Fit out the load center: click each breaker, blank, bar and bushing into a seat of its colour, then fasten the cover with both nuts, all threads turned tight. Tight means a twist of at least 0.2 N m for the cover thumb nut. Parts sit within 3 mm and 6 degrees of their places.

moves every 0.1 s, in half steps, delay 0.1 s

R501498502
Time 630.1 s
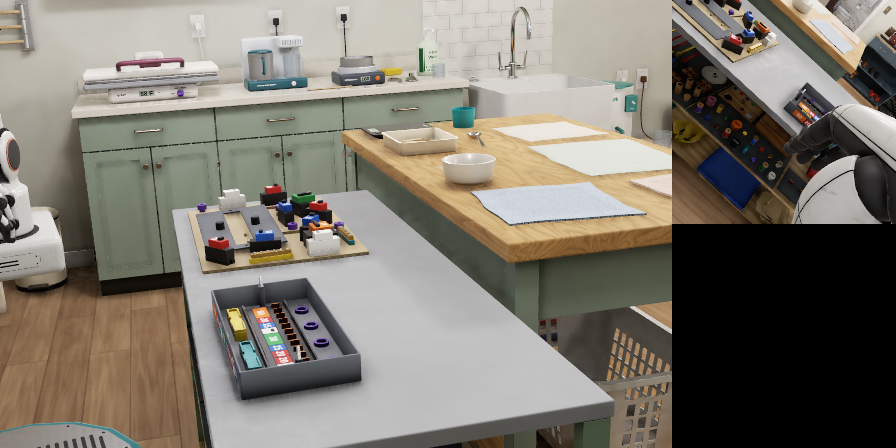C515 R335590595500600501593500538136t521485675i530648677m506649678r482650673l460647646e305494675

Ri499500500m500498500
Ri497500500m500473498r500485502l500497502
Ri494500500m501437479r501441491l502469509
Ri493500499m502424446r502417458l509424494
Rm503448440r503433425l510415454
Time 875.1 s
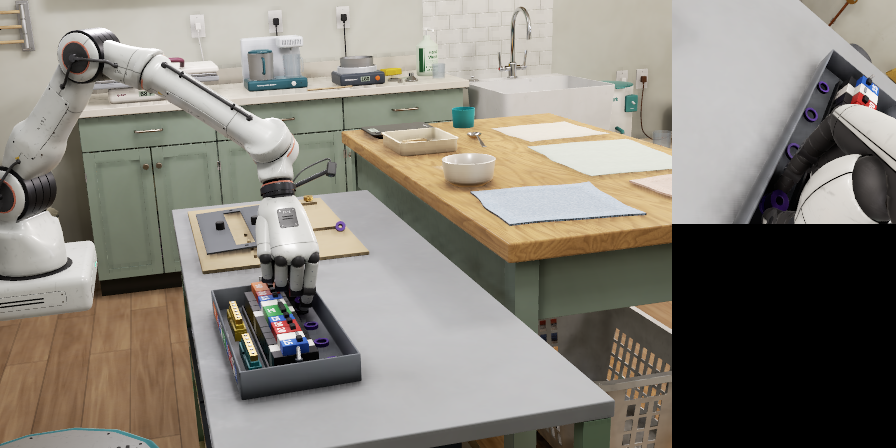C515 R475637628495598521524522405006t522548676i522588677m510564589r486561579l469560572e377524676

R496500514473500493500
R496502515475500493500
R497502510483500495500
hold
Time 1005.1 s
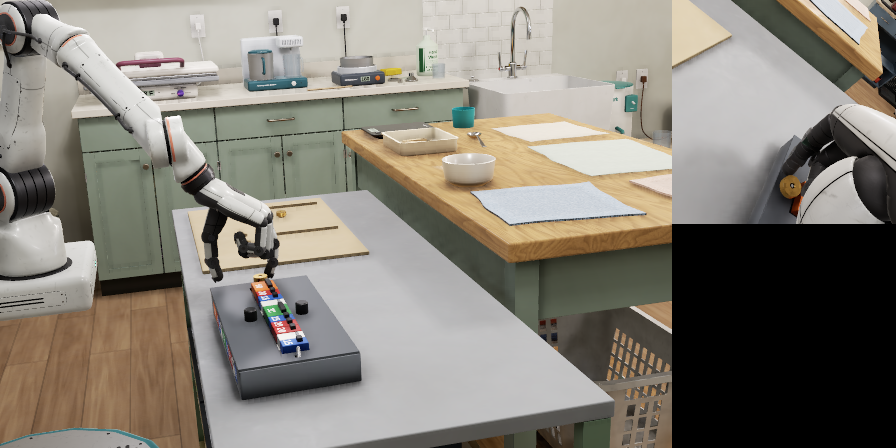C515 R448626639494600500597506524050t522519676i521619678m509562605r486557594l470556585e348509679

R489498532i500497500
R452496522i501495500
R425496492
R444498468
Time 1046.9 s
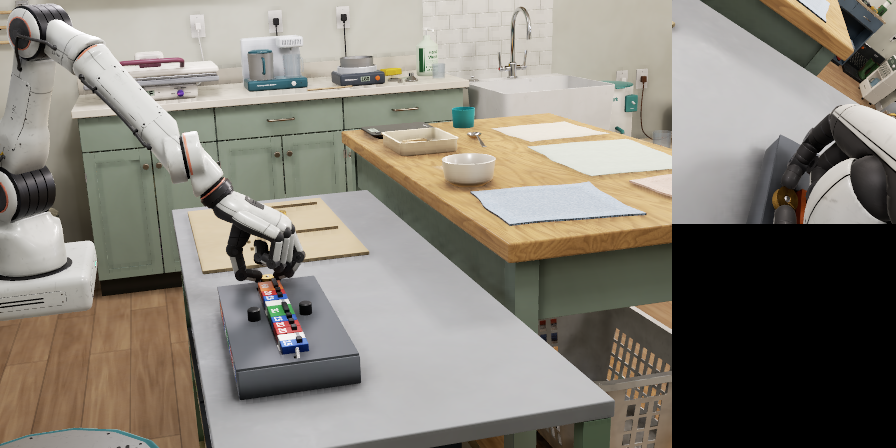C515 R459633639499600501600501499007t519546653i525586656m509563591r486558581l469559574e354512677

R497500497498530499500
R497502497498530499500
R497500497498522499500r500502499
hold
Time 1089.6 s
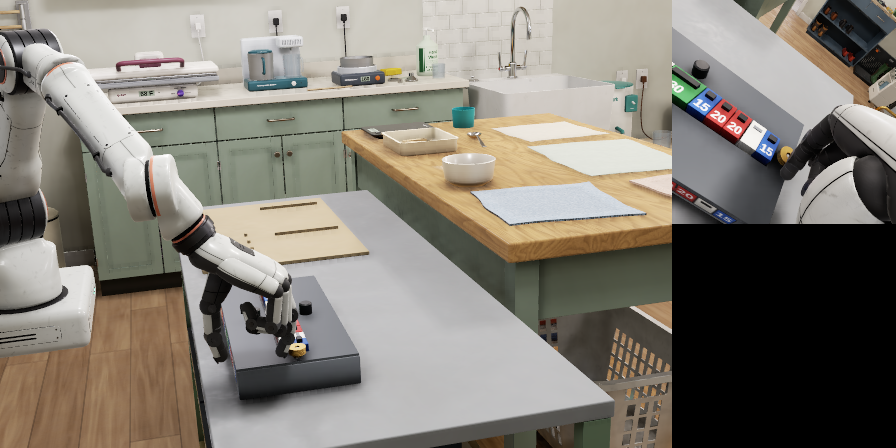C515 R460626548495600499598505520046t522518676i522610678m509562605r486557594l470555585e370521608

R545498479i500504500
R572500509
R553500535
R513498545
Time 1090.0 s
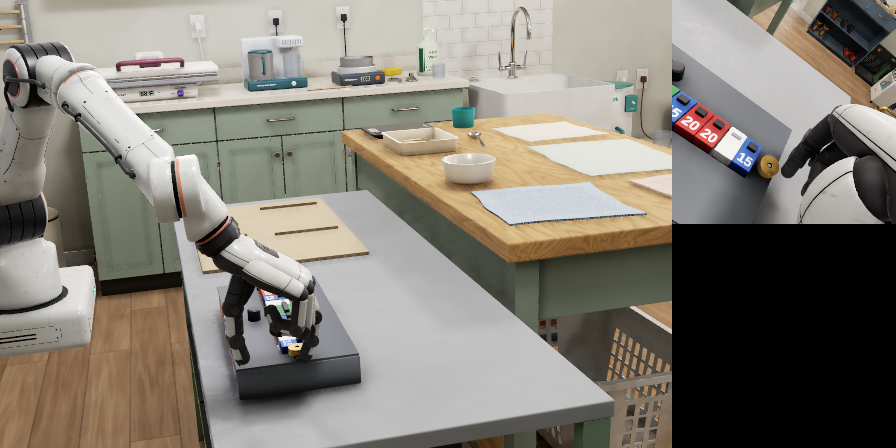C515 R471626546494600500598506520048t522519676i522614678m509562605r486557594l470555585e376526604

R488494522
R481496493
R476498481
R471498484i500497500
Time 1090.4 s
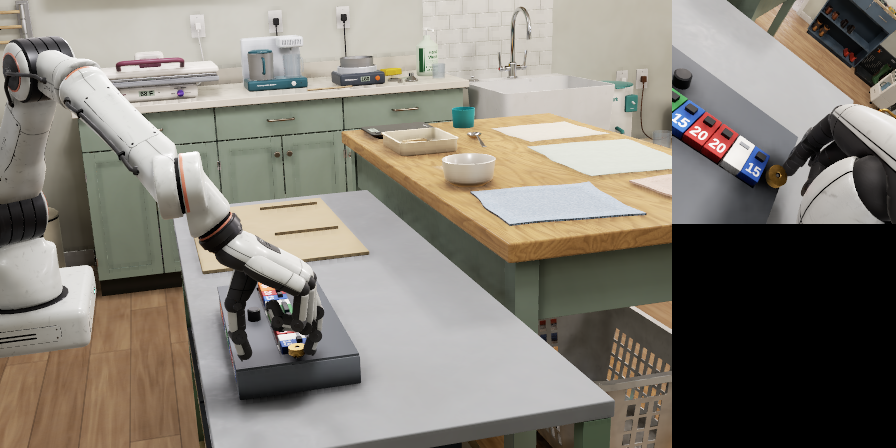C515 R469626548494600499598506520050t522519676i521618678m509562605r486557594l470555585e375524607

R467498493i500494500
R464498505i501492500
R467498514i502492500
R475498516i503494500
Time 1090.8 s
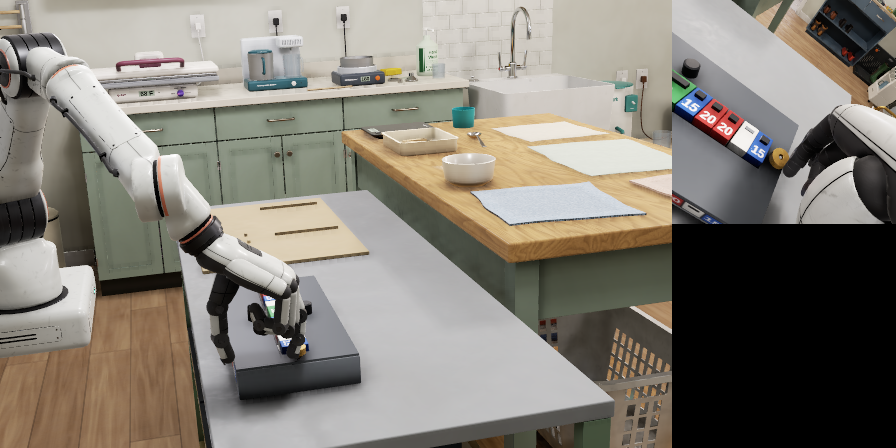C515 R462626547495600499598505519048t521518676i520614678m509562605r486557594l470555585e372522607

R489500493
R510500470i500501500
R547500480i499503500
R572500509i499504500
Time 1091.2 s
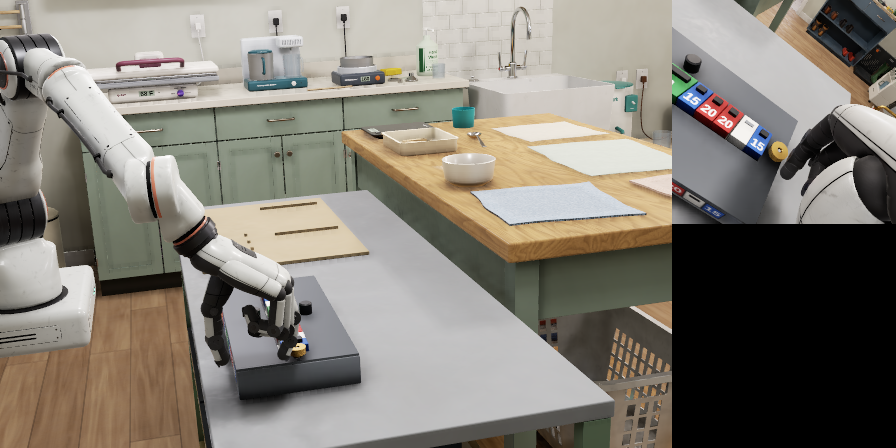C515 R462626544494600500598506520047t522518676i522611678m509562605r486557594l470555585e371523606

R550498536
R511498544
R490494522
R483496493
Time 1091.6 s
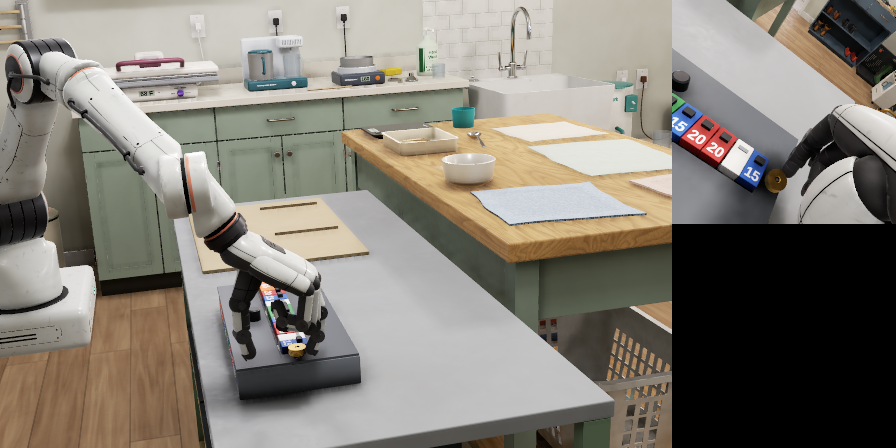C515 R470626550494600500598506520049t522519676i521615678m509562605r486557594l470555585e376525607

R476498481
R471498484i501497500
R468498495i501494500
R464498505i501492501
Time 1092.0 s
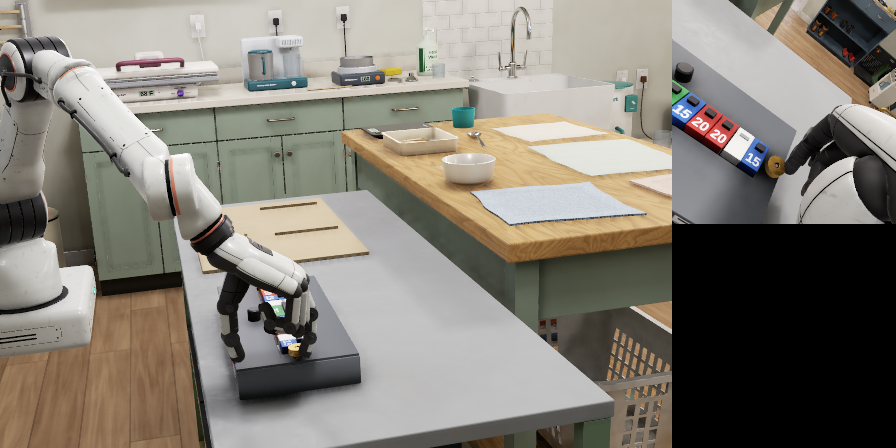C515 R466626546495600499598506520051t522519676i520620678m509562605r486557594l470555585e374524606

R467500514i502491501
R475500516
R489500493i502498500
R510498470i501502500
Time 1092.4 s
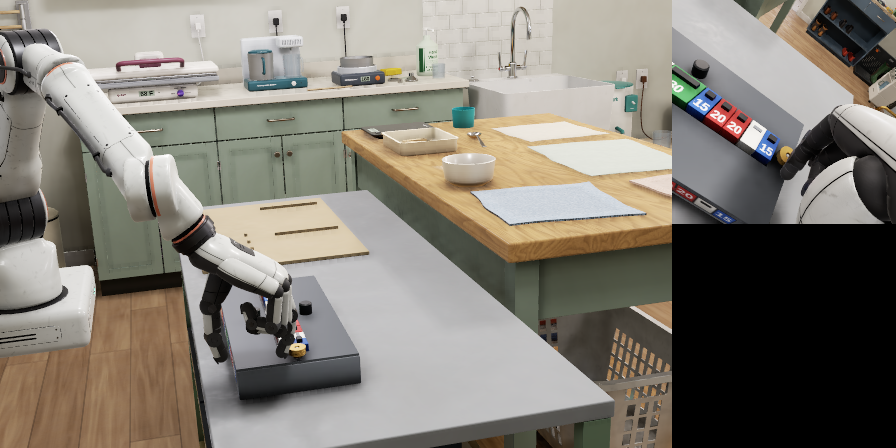C515 R460626548495600499598505520047t522518676i522611678m509562605r486557594l470555585e370521608

R547498480i500503500
R572500509i499503500
R551498535
R515498545
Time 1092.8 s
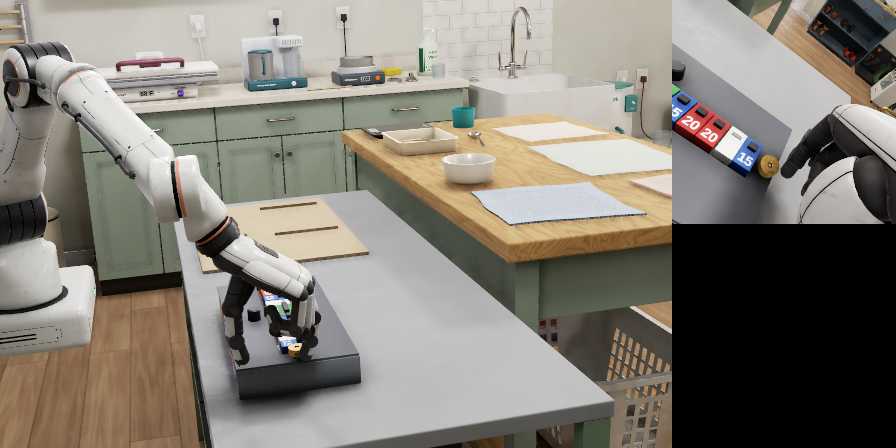C515 R470626546494600500598506520048t522519676i522614678m509562605r486557594l470555585e375526604

R497494532i500501500
R496496514
hold
hold
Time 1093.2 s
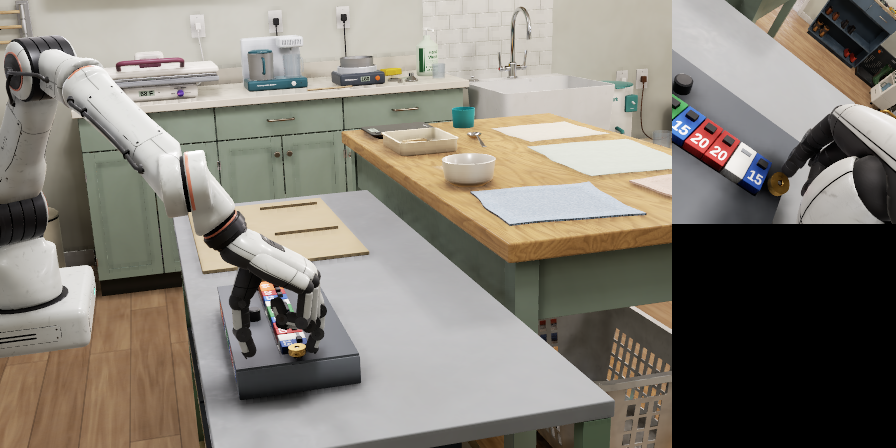C515 R471626551494600499598506520049t522519676i521615678m509562605r486557594l470555585e375524608

R492500492
R484500481i500499499
R477500479
R471498484
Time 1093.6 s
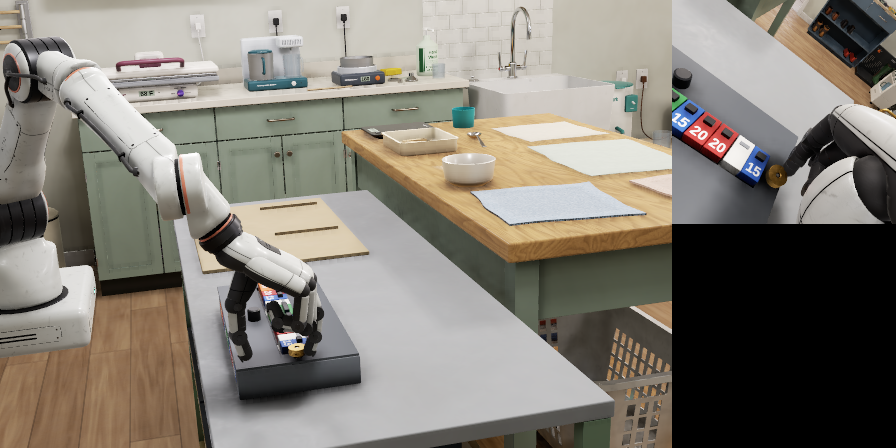C515 R469626549494600500598506520049t522519676i521617678m509562605r486557594l470555585e375524607

R468498495i501495500
R465498505i501493500
R467498514i502492500
R473498515
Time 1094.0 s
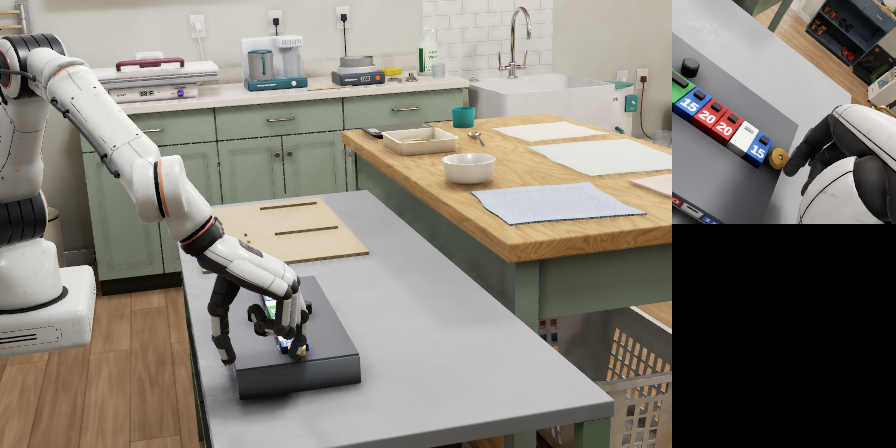C515 R463626546495600499598505519049t521518676i520615677m509562605r486557594l470555585e372522607

R489500495i502498501
R510500472i501501501
R547498480i500503500
R572500509i499503500
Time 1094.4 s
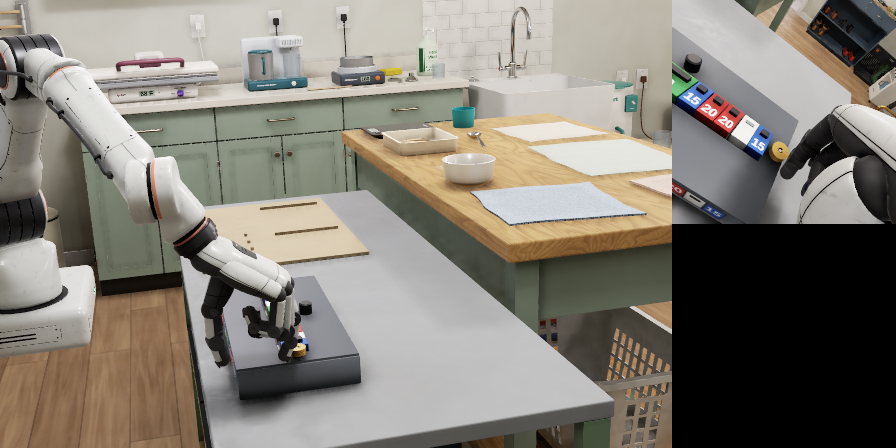C515 R462626544494600500598506520047t522518676i522612678m509562605r486557594l470555585e371523606

R551498535
R513498545
R490494522
R483496493
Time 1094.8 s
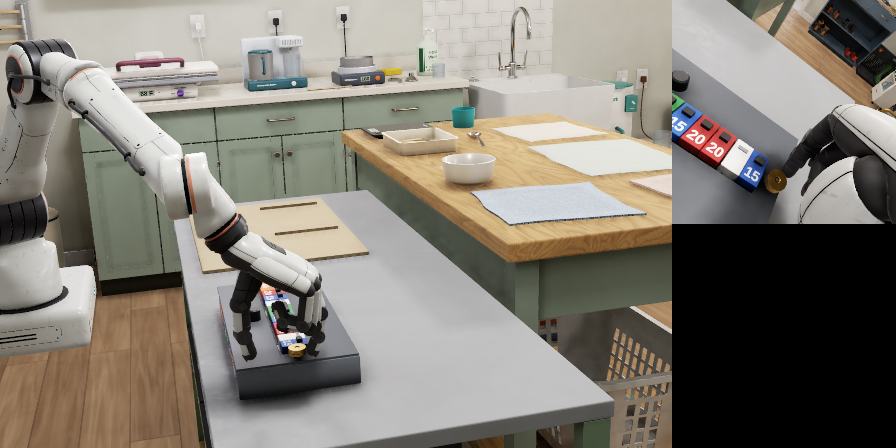C515 R471626550494600500598506520048t522519676i521615678m509562605r486557594l470555585e376525607

R477498479
R471498484
R468498495i501496500
R464498505i501494500
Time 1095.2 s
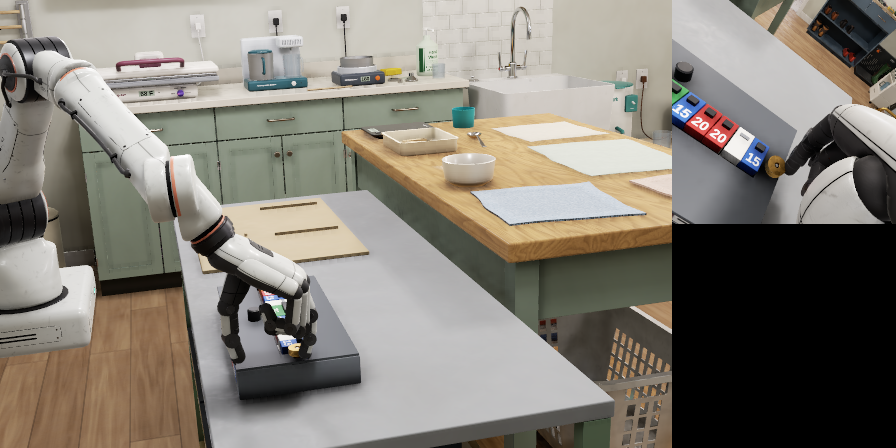C515 R466626546494600499598506520051t522519676i520619678m509562605r486557594l470555585e374524606

R467500514i502492500
R475500516i503493500
R489500495
R510498472i501501500
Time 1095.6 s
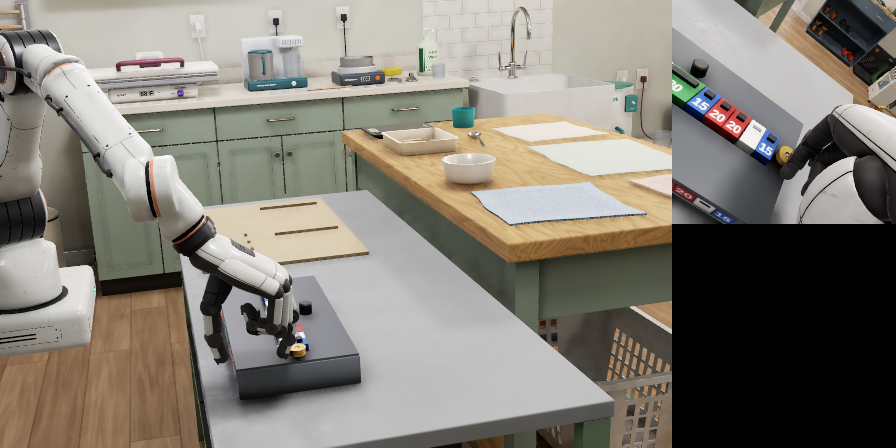C515 R460626548495600499598505519047t522518676i522611678m509562605r486557594l470555585e370521608

R547498480i500503500
R573500507i499503500
R551498535
R511498544
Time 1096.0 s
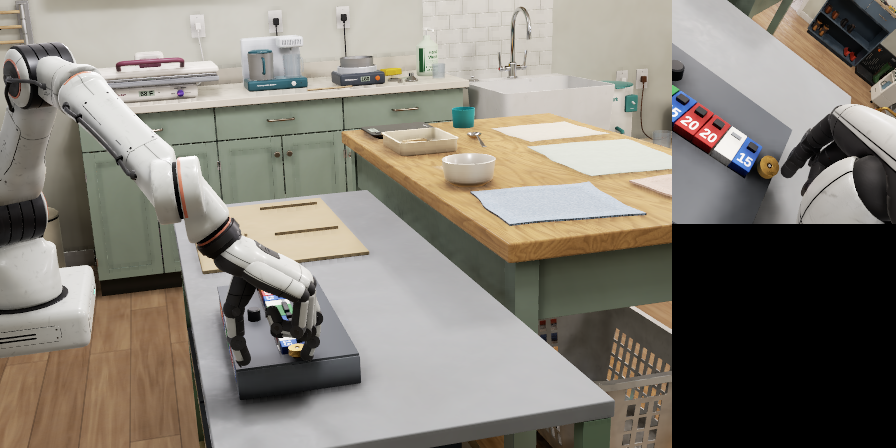C515 R471627546493600500598506520048t522519676i522614678m509562605r486557594l470555585e376526604

R489496524
R483496495
R477498479
R471498484
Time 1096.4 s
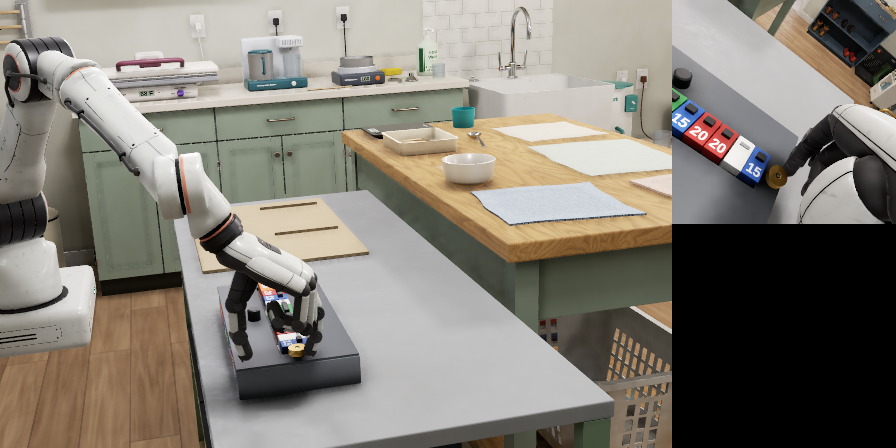C515 R469626548494600499598506520050t522519676i521617678m509562605r486557594l470555585e375524607

R466498495i501495500
R464498505
R467498514i502492500
R475498516
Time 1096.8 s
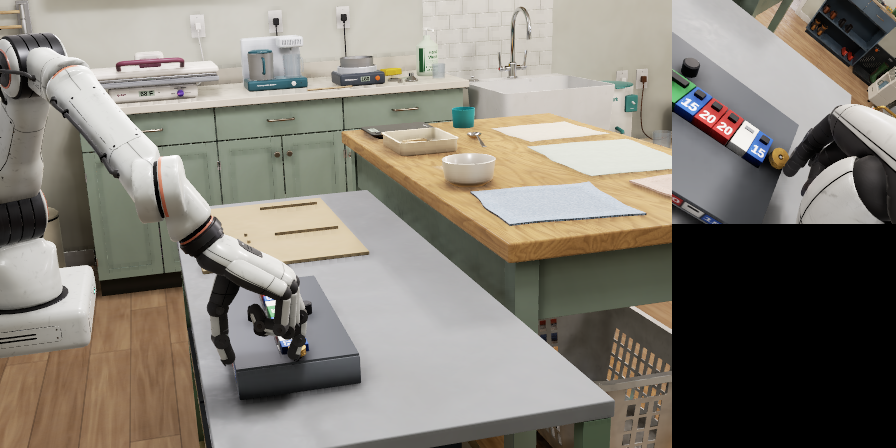C515 R462626546495600499598505519049t521518676i520615678m509562605r486557594l470555585e372522607

R489500493
R510500472i501501500
R547500480i500502500
R572500509i500503500
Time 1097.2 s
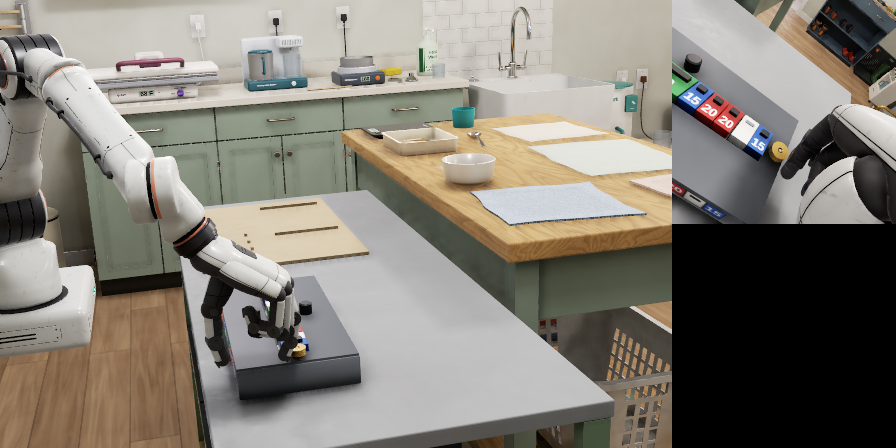C515 R462626544494600500598506520047t522518676i522612678m509562605r486557594l470555585e371523606

R553498535
R513496545
R495494532
hold
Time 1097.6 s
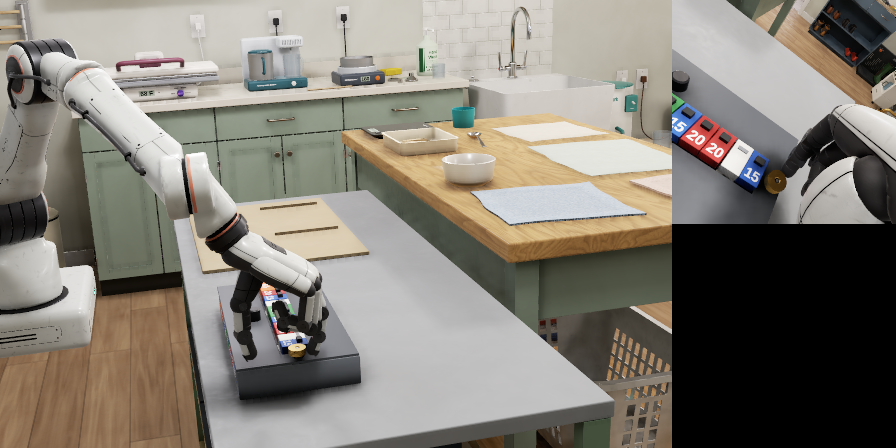C515 R471626551494600500598506520048t522519676i522615678m509562605r486557594l470555585e376525607

hold
hold
R492498492
R484498483
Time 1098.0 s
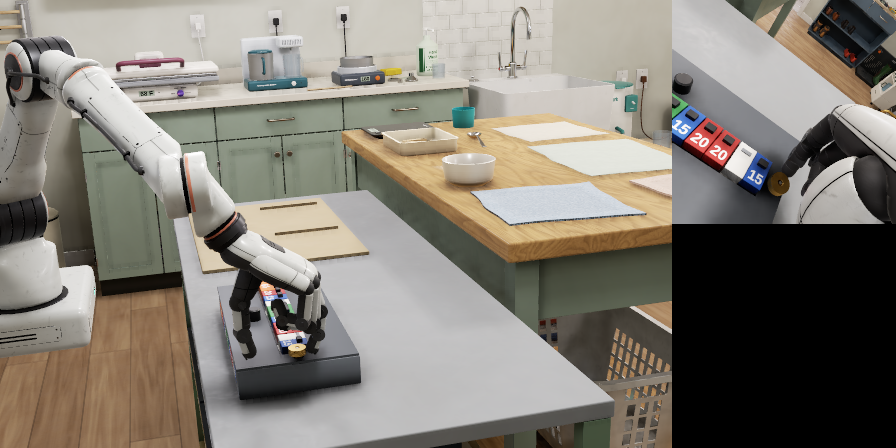C515 R471626551494600500598506520049t522519676i522615678m509562605r486557594l470555585e375524608

R477498479
R473498484i500497500
R468498495
R464498505i501493500
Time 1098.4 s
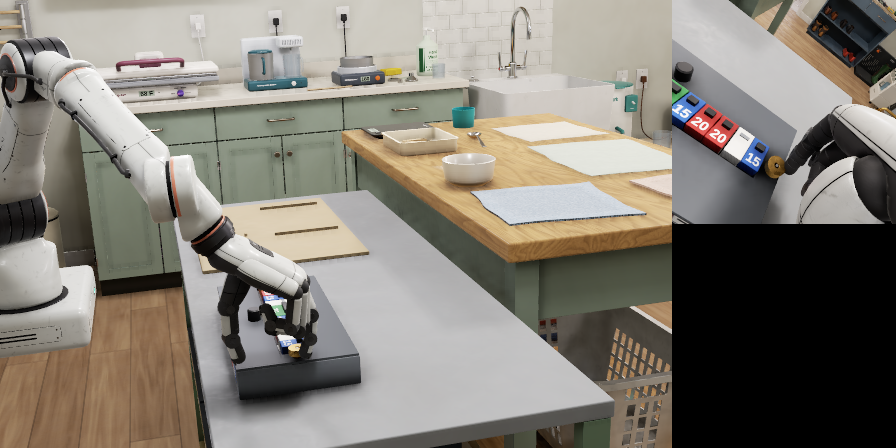C515 R466626546495600500598505520051t522519676i520620678m509562605r486557594l470555585e374524606

R465498513i502492501
R473500515i502493501
R489500495i502497501
R510500472i501500500
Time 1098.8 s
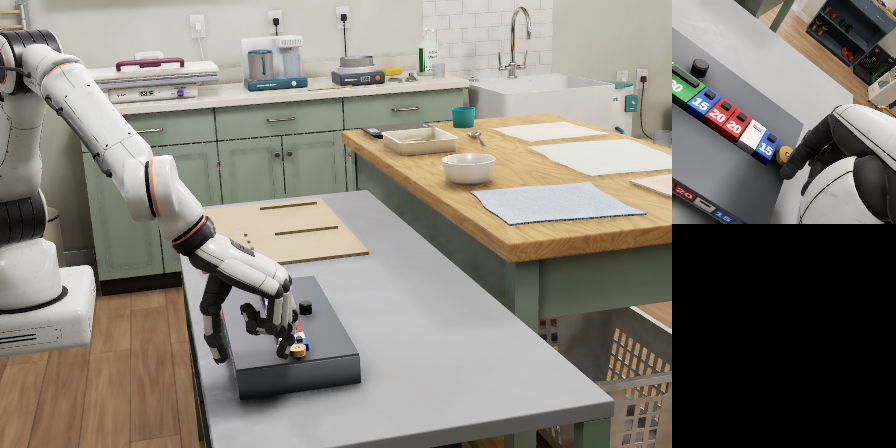C515 R460626548495600499598505519047t522518676i521611678m509562605r486557594l470555585e370521608

R547498480i500503499
R573500507
R553498535i499503500
R511498544
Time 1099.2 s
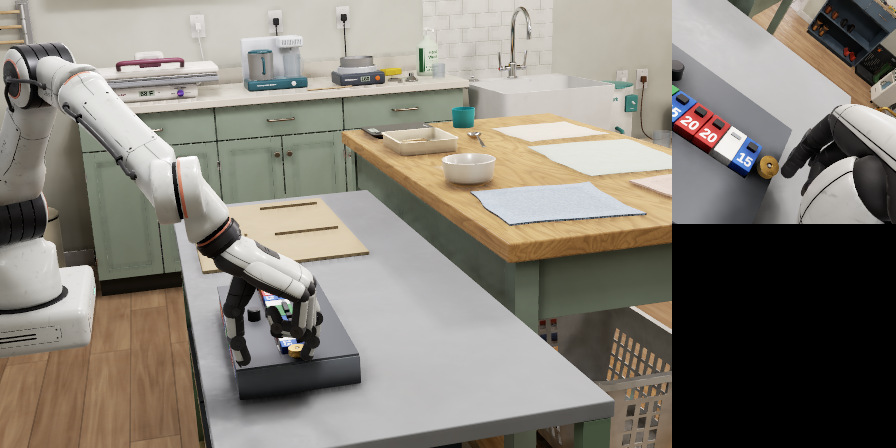C515 R471627546493600500598506520048t522519676i522614678m509562605r486557594l470555585e376526604

R490494522
R483496495
R476498481
R471498484i501497500
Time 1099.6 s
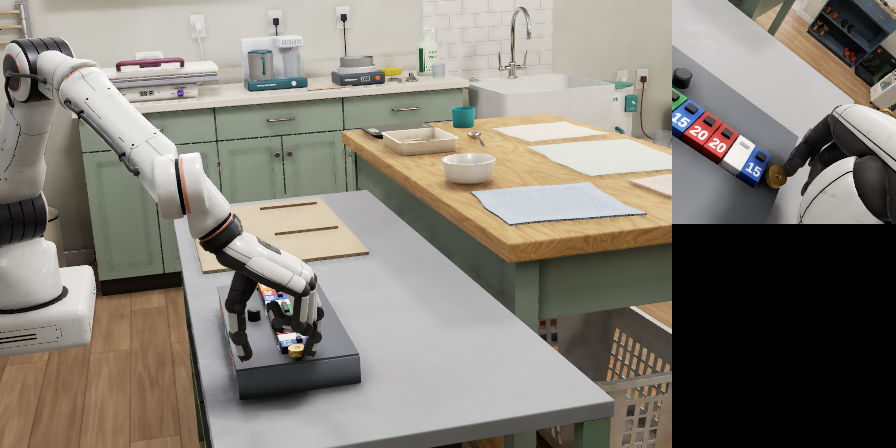C515 R469626548494600499598506520050t522519676i521617678m509562605r486557594l470555585e375524607

R469498494
R466498503i502493500
R467498514i502492500
R472500517i502493500
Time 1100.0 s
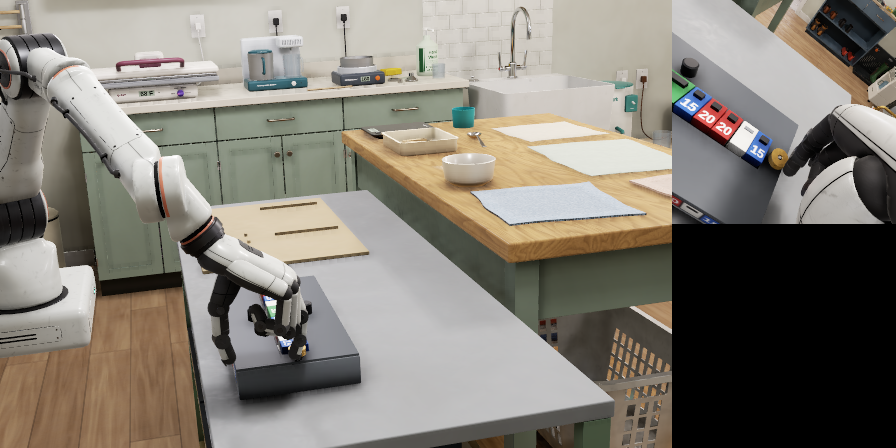C515 R463626546495600499598505519049t521518676i520616678m509562605r486557594l470555585e372522607

R489500495i502497500
R510500472i501501500
R547498480i500503500
R572500509i499503500
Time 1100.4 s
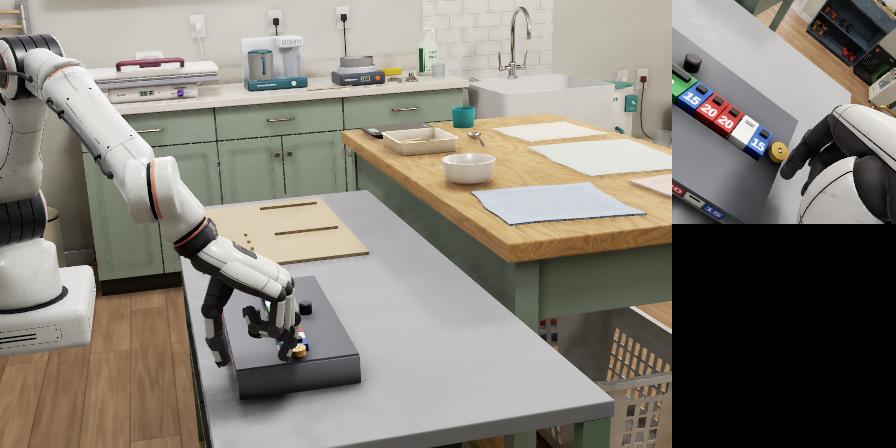C515 R462626544494600500598506520047t522518676i522612678m509562605r486557594l470555585e371523606

R553498535i499502500
R513498545
R489494524
R483496495
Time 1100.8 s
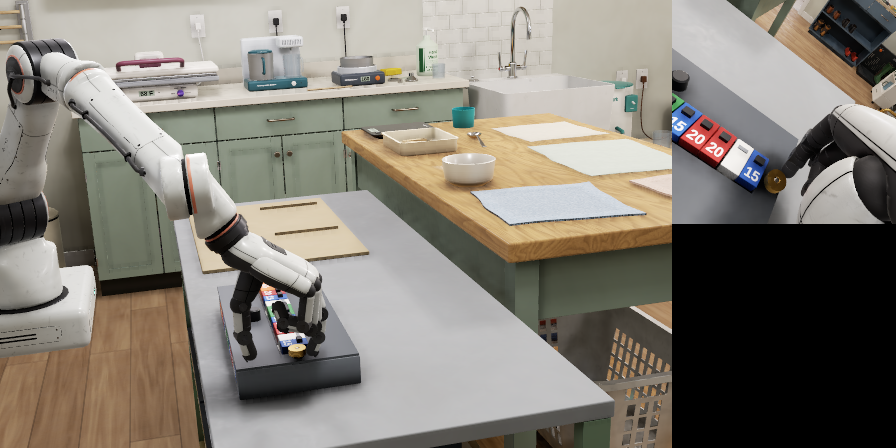C515 R471626550494600500598506520048t522519676i521614678m509562605r486557594l470555585e376525607

R477498479
R472498482
R466498495i501496500
R464498505i501494500
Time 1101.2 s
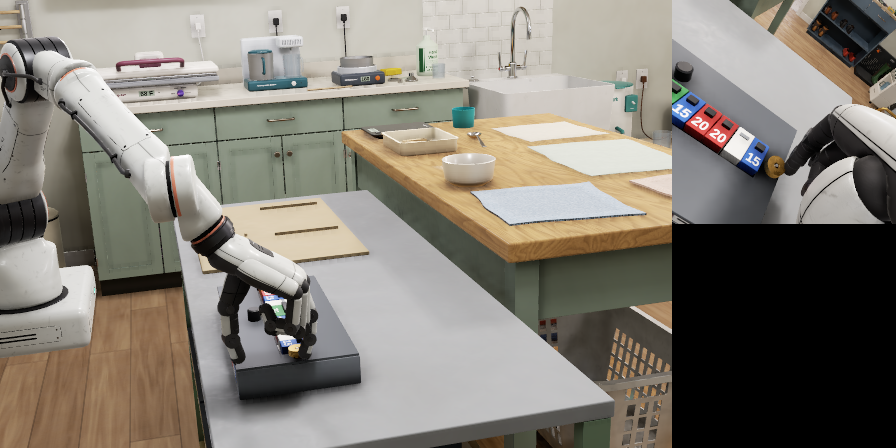C515 R466626546494600499598506520050t522519676i520619678m509562605r486557594l470555585e374524606

R467498514i502493500
R475500516i503494500
R491500494
R510500472i501500500
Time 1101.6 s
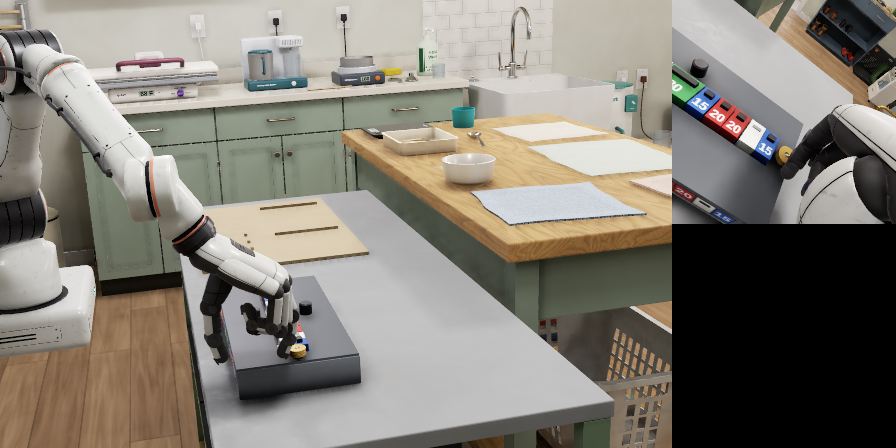C515 R460626548495600499598505519047t522518676i522612678m509562605r486557594l470555585e370521608

R545498479i499502500
R572500509i499503500
R552498537
R514498547
